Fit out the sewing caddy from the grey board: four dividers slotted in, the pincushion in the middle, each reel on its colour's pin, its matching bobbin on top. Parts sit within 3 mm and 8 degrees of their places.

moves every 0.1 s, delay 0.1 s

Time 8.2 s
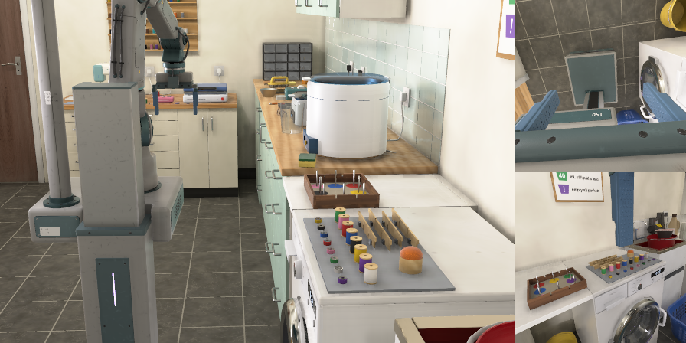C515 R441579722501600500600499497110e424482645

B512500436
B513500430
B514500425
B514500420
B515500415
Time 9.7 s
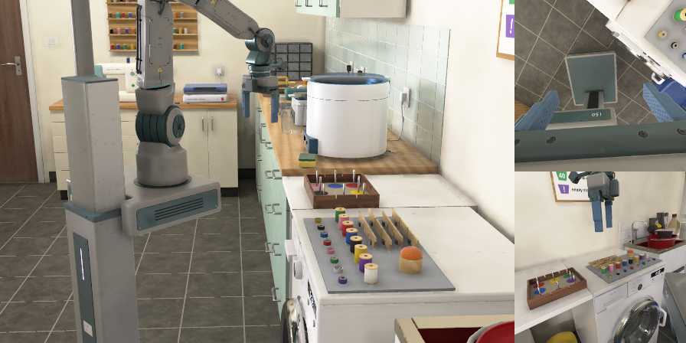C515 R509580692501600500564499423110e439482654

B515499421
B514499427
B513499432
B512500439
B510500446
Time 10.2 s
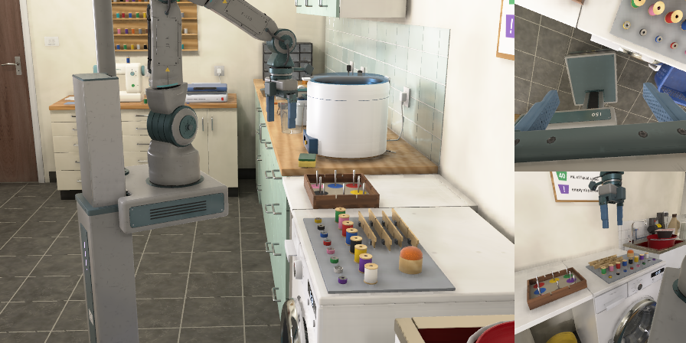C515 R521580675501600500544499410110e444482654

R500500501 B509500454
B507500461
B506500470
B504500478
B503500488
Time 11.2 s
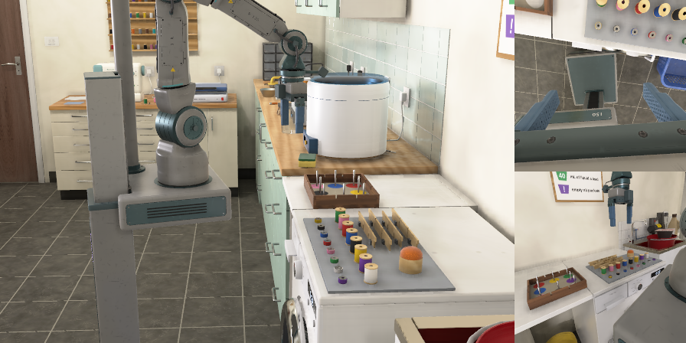C515 R527580661501600499527499404110e448482654

R508504498500506500460
R517509495500511500460
R524513493500516500460
R528514492500519500460
R529514492500520500479
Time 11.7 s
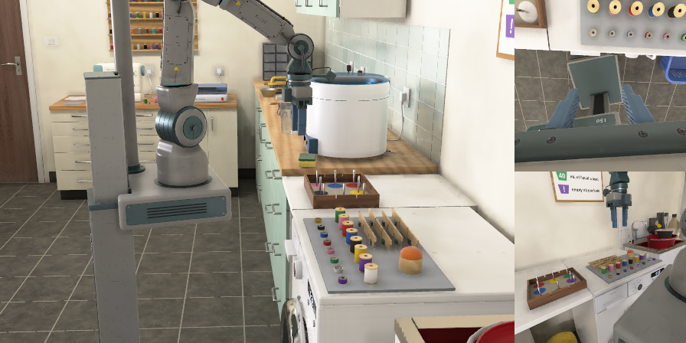C515 R533583659500600500514499401040e455482660

R529515492500519500500
R528515492500519499500
R528515492500520499500
R528514492499520499500
R529515492499519500500
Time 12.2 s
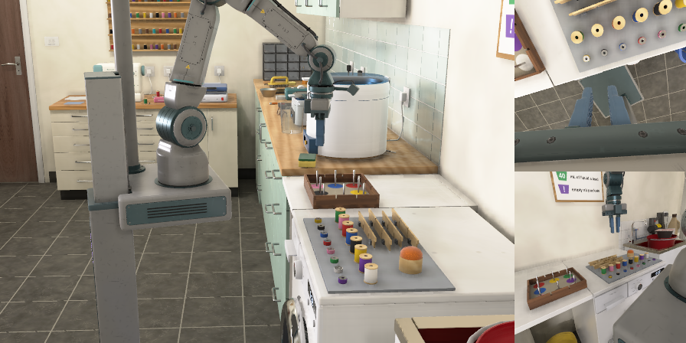C515 R549592655500600500475500403019e478487674

R529515492500519500500
R528515492500519499500
R528515492500519499500
R528515492500520499500
R529515492500520500500
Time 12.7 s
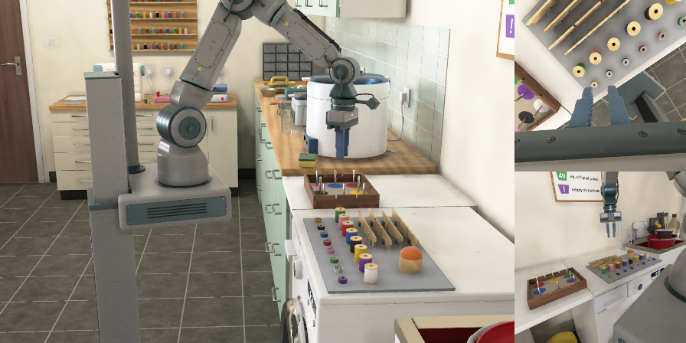C515 R562599651500600499447499415019e492494679

R529514492500519500500
R529514492500519499500
R529515492500519499500
R528515492500519499500
R528515492500519500500
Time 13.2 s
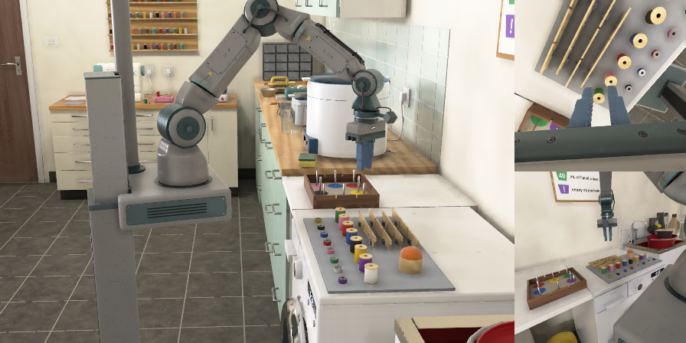C515 R577607647500600500421500439019e509505682

R528515492500520500500e527528503
R528516492500520499500
R528517493500519499500
R527518492500519499500
R526520493500519500500
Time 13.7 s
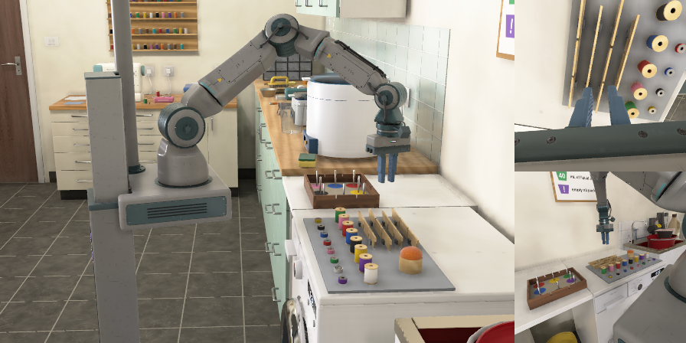C515 R592615643500600500404500471019e522519683

R524521494500518500500
R518521495500513499500
R511518496500507499500
R505511499500503499500
hold
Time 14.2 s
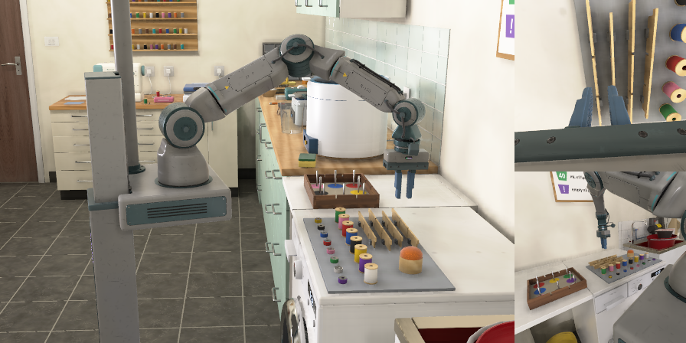C515 R602626640499600500400499496019e532532680

hold
hold
R501507500
R502516501500499500500
R502523502
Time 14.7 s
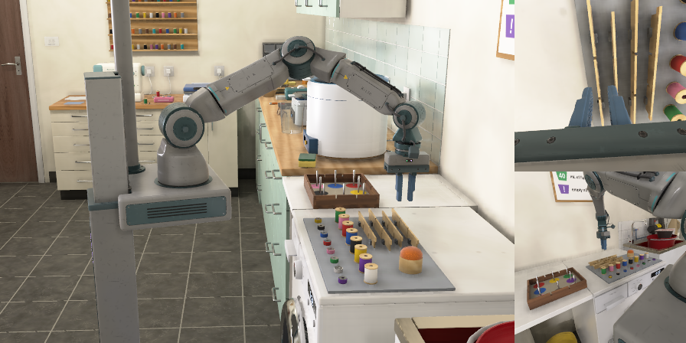C515 R603627640500600500400500497019e532533680

R503525502500499500500
R502526502
R502526502
R501524502
R501521502e505514503
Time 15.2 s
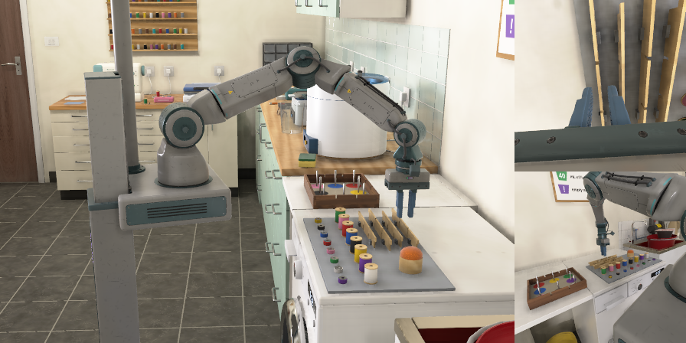C515 R604640641500600500400500496019e536540679

R500517502
R500513502
R500508501
hold
hold
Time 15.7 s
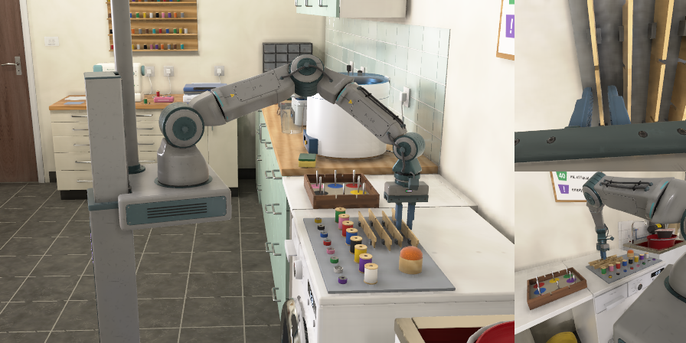C515 R604649642500600500400500496019e538546680

R500499500500500500481
hold
hold
hold
hold
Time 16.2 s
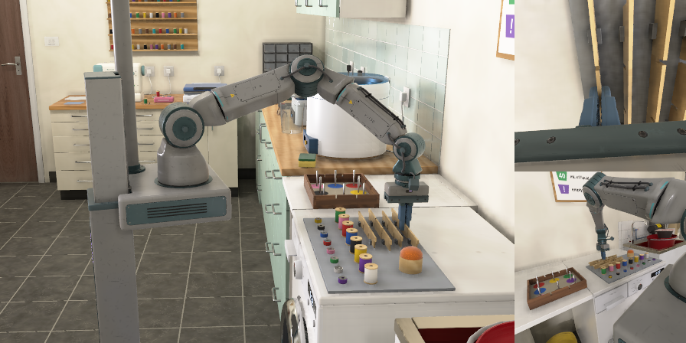C515 R604649642500600500400500496003e538546680

hold
R500489500
R500476500
R499462502
R497455506
R495455518
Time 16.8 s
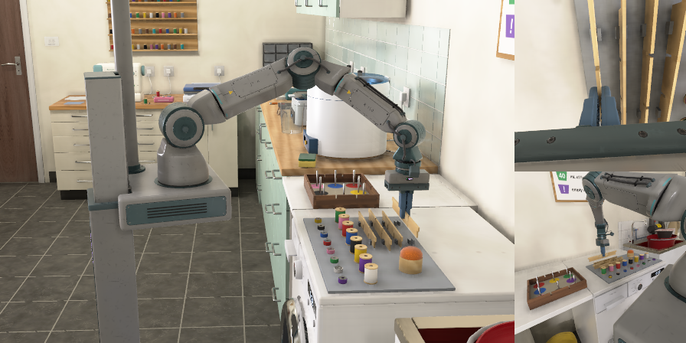C515 R604638643500600500400500496003e535540680

R492462530
R489477544
R487490551e481487533
R486497555e481492535
R486499556
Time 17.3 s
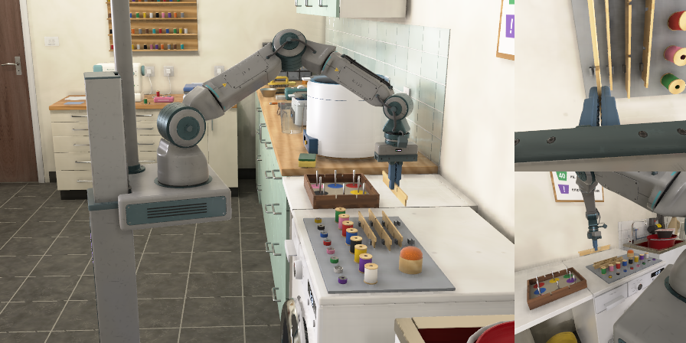C515 R599624662500600500400500496003e526529692

R486500556
R486500555
R486500555
R486500555
R486500555
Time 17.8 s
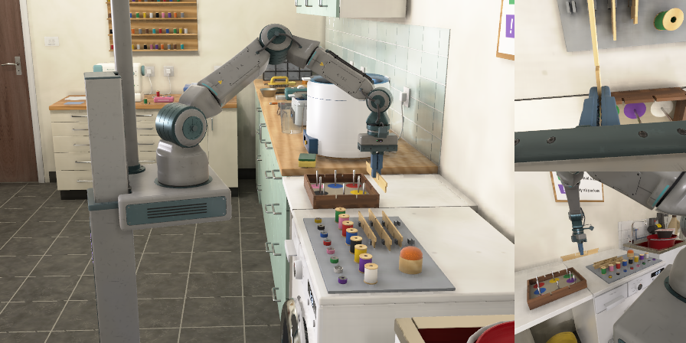C515 R592624691500600500400500496003e516525707

R486500556e480503527
R486500556
R486500555
R487500553
R488501549
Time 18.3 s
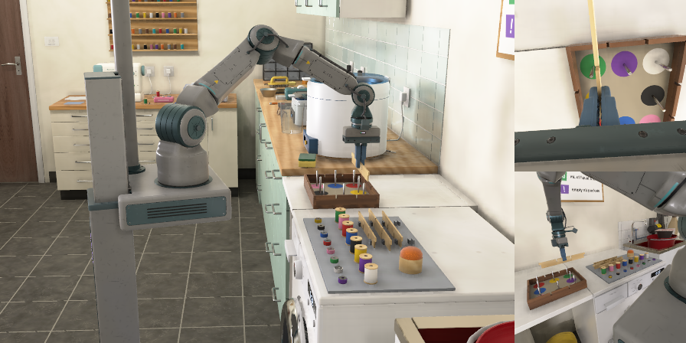C515 R584624720500600500400500496003e506526720

R491503539
R494503527
R497503513
R498501505
hold
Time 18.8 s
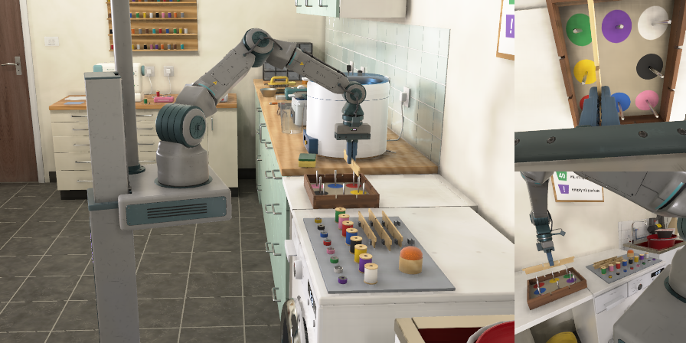C515 R581625735500600500400500496003e501529726

hold
R499506500
R498513501
R498522501
R500526500
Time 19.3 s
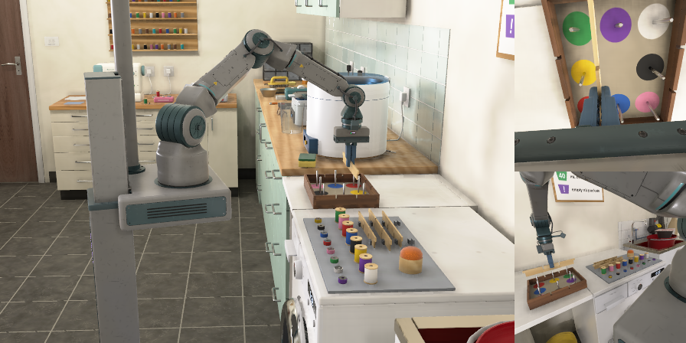C515 R580629735500600500400500496003e502530727

R500527499e505515507
R500523500
R499519500
R500515500
R500512499
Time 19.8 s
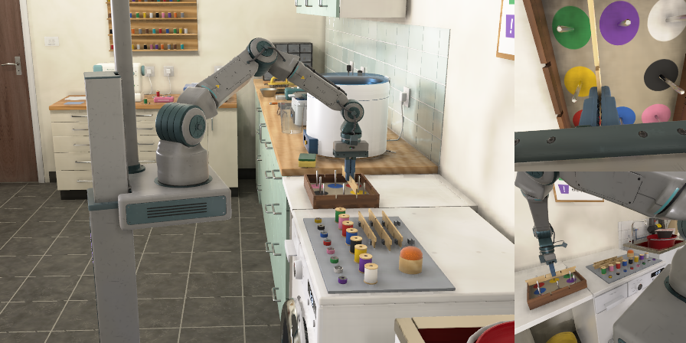C515 R580641735499600500400499496003e504536729

R500510500
R500506500
hold
hold
hold
R500504499
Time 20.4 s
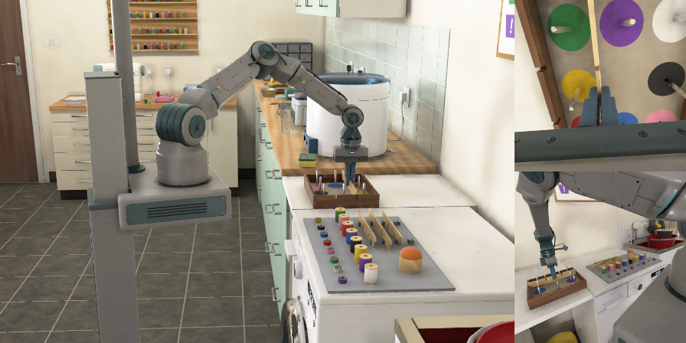C515 R580644735500600500400500496003e505539730

R500508499
R500509500
R500507500
R500504500
hold
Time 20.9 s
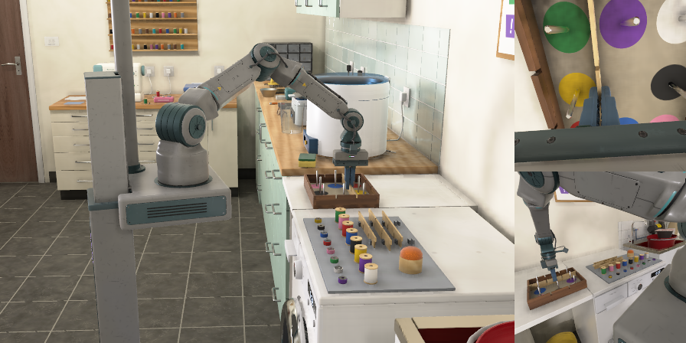C515 R580648735499600500400499496003e506541730

hold
R500501500500500500512
hold
hold
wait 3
R500490499
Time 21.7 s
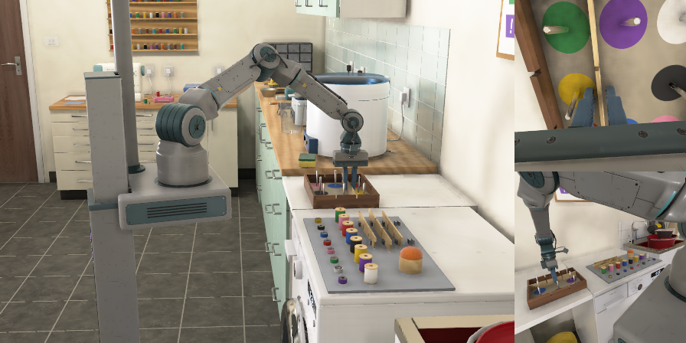C515 R580648735499600500400499496015e506541730

R500478497
R501466490
R501462480
R503469466
R503481454500501500504
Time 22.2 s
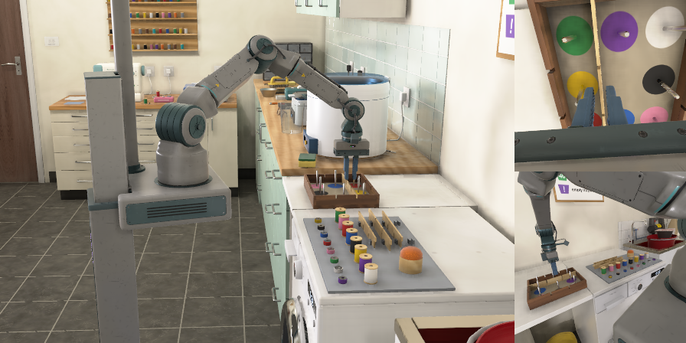C515 R580636731500600500400500496015e504533727

R503492447e508487481
R504497445e511491481
R504500445
R504500445
R503500445
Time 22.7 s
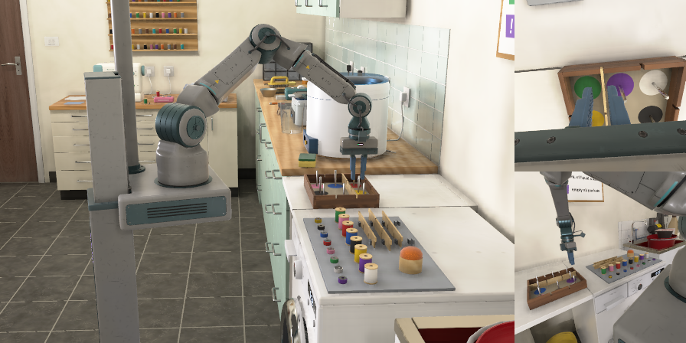C515 R582631705500600500400500497019e508525717

R503500445
R504500445
R504500445
R504500445e516501475
R503500445e516503474
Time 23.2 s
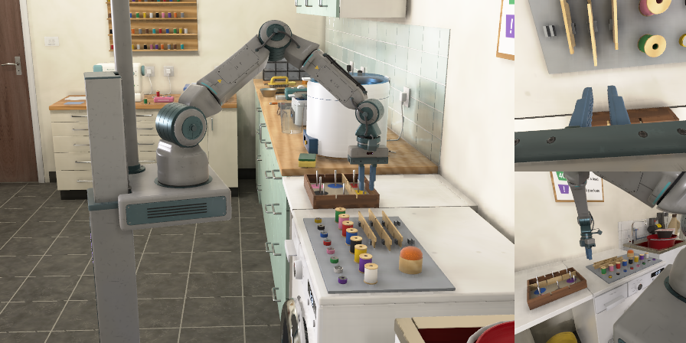C515 R584631677500600500400500497019e516522703

R503501446e516504473
R504503447e516505471
R504508452e517508473
R503514459e517512476
R502518473
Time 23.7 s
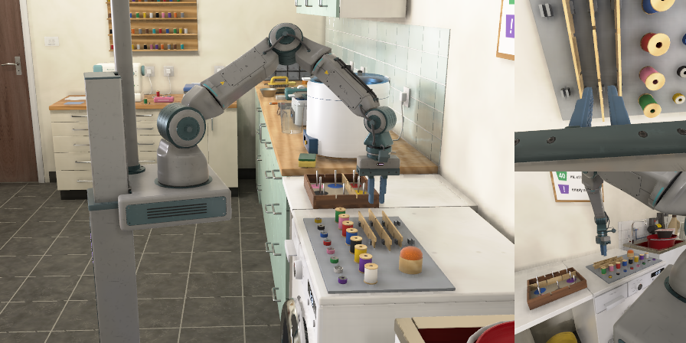C515 R586633649500600500400500497019e524525689

R500518486
R500511496500499500500
hold
hold
hold
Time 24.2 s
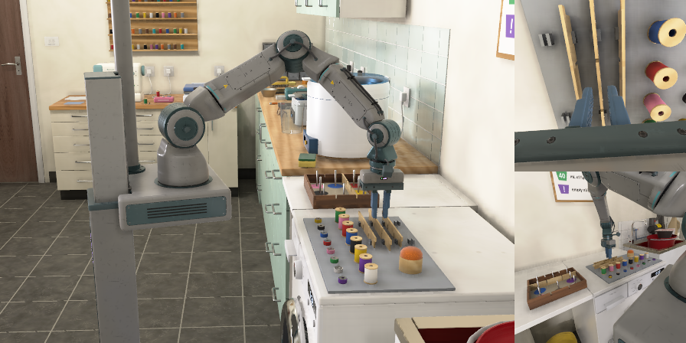C515 R587639641500600500400500496019e529529684

hold
R500506500
R501513500
R501518500
R501518500
R500515500
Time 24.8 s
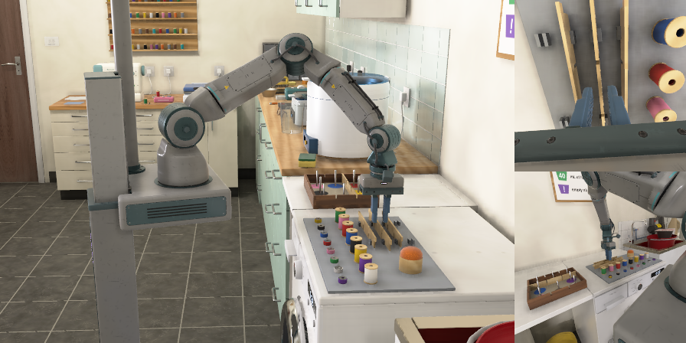C515 R587645642500600500400500496019e531533683

R500511500
R500506500
hold
R500500500
R500500500500500500481
